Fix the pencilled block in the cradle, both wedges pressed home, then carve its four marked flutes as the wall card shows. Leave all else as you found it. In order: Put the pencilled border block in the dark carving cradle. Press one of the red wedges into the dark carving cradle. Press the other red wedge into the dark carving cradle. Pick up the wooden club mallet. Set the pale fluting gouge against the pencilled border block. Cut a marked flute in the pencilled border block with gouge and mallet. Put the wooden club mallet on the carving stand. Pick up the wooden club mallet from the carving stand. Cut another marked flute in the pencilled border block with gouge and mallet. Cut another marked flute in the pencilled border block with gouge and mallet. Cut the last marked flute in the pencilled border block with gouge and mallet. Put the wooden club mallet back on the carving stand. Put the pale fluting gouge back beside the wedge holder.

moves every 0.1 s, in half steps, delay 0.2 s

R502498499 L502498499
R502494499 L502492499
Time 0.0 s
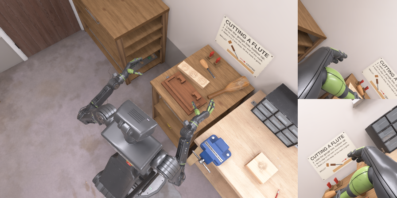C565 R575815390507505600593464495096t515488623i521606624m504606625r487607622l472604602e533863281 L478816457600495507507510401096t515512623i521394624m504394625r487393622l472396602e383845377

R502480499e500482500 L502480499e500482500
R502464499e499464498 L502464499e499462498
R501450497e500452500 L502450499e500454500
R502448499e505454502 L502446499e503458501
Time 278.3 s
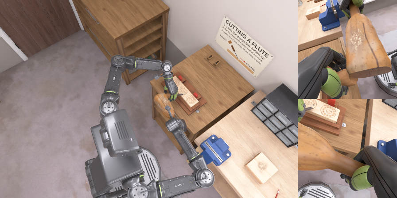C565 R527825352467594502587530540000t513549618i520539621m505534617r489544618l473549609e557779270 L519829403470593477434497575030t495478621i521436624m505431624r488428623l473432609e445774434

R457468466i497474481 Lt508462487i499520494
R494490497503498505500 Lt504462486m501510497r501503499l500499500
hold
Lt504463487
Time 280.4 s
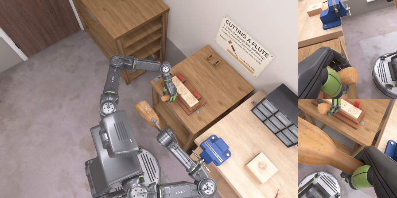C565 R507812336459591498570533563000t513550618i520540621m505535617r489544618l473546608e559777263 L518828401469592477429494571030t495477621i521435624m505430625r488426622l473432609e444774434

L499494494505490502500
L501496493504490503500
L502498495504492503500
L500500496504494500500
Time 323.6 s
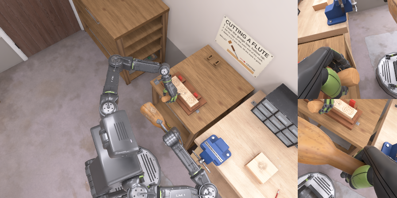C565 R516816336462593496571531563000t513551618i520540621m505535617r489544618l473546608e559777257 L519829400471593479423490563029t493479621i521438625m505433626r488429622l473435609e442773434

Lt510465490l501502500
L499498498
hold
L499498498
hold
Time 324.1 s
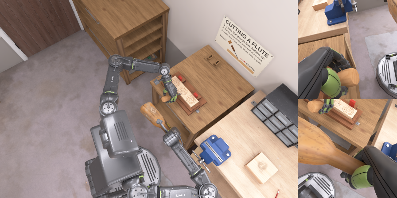C565 R516816336462593496571531563000t513551618i520540621m505535617r489544618l473546608e559777257 L519829400471593479423490563028t492479620i521438624m505433626r488429622l473434609e442773434

hold
L500492496501496502500
L500488496502492504500
L500488496502492504500
L500494496502492504500
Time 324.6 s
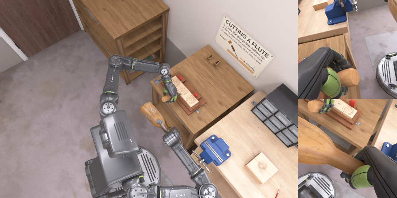C565 R516816336462593496571531563000t513551618i520540621m505535617r489544618l473546608e559777257 L519828400470593479422490562028t491479620i521439624m505433626r488428622l473434609e442773434

L498500496
Rt507527485i497480487l502499499 L498504496
L498504496
Li500515494l500504499
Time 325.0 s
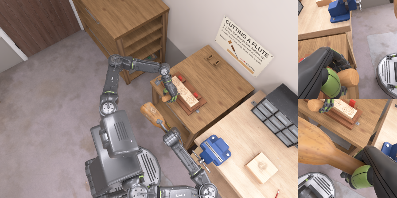C565 R516816336462592496571531563000t513551618i520540621m505535617r489544618l473546608e559777257 L519828400469593478419487558028t491478620i521439624m505433625r488428622l473434610e442773434

hold
Rm500499500l500501500
hold
L496492500
L494490501
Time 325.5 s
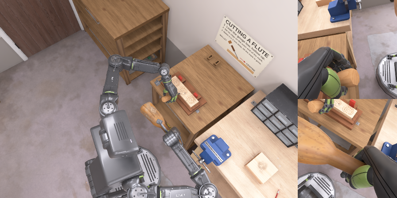C565 R516816336462592496571531563000t513551618i520540621m505535617r489544618l474545607e559777257 L519829399470593478420487558028t491479620i522439624m505433625r488428622l473434609e442773434

Rt507528483i497478485l500502501 L496496500
L497502499
hold
hold
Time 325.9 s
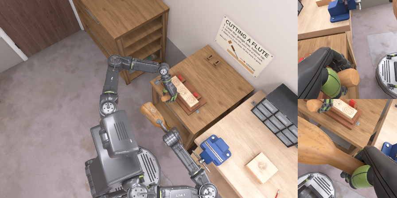C565 R516816336462592496571531563000t513551618i520540621m505535617r489544618l473547608e559777257 L519828400469593478420487558028t491479620i522439624m505433625r488428622l473434609e441773434

hold
R527518529501526497500
R557542560495550491500
R584556575494556489500
R576546561497542490500
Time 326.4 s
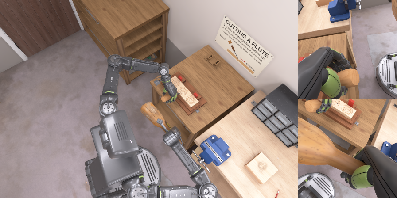C565 R518817338463593498575531559000t513551618i520540621m505535617r489544618l473548608e559778260 L519828400470593478420487558028t491479620i522439624m505433625r488428622l473434609e441773434

R494492494505500502500e499496498
R408432422514464513500t507528484i497481487l501497499e509478450 L492496486499500503500t519466492i499511495
R384420408516456517500 L493494488t519465492e498492501
R428452446513472511500t507528483i497479486
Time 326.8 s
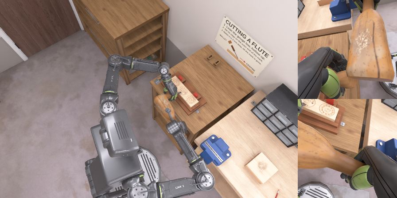C565 R528825348468595501586529541000t513550618i520539621m505535617r489544618l473550609e558780267 L519829401470593478419488558025t487478619i522442623m505434625r488428622l471433609e441773434

R481482485
hold
hold
hold
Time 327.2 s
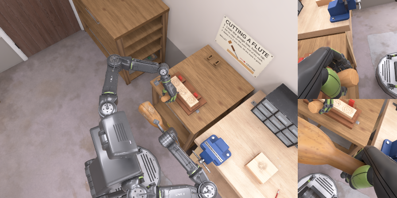C565 R512815335462592499573531560000t513551618i520539621m505535617r489544618l473547608e559777260 L518828400470593478419487558027t491479620i522440624m505434625r488429622l472435609e441772434

hold
hold
hold
L498496496i498514495l503503500
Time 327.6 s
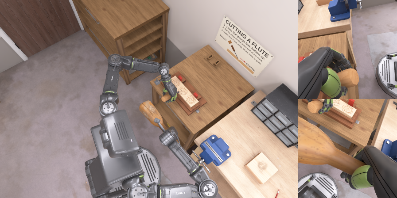C565 R513815336461592498574532560000t513551618i520539621m505535617r489544618l473547608e559777261 L519829400469593478419487558028t491479620i522439624m505434625r488429622l472435609e441772434

hold
hold
hold
L497492495499502498500
